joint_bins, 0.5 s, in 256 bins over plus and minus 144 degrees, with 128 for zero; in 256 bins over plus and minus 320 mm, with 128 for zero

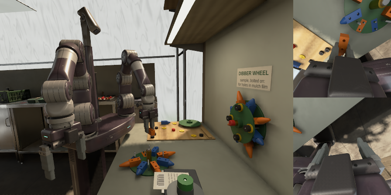R joints 52 -18 41 109 0 48 -52, 229 -402 147, 1 -1 -100, 0 -100 1, 94. L joints -32 0 25 118 -2 37 -3, 307 39 105, 0 2 -100, -59 -81 -2, 24. Torso joints 614. Base. Camera 634 -662 403, -43 89 -15, 90 43 -4

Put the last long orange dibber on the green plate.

128 128 128 128 128 128 128 255 119 137 130 121 128 125 131 0 128 128 128 128
